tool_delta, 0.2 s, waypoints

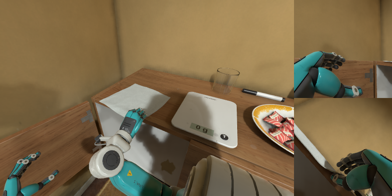R -28 272 303, 34 55 77, 23 -84 50, 13, tips 10 19 82, 14 43 83, 3 42 83, -8 43 80, -18 43 72. L -240 298 164, 30 21 93, 71 60 -37, 50, tips 10 -1 82, 14 -61 83, 3 -61 83, -8 -61 80, -19 -62 71. Head -60 33. Camera 1079, 0 55 84, 100 0 0

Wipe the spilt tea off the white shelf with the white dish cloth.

R499503506500500500499t500501500i500498500m500499500r500498500l500499500 L500500500500500500499t500500500i500501501m500500500r500499500l500500501
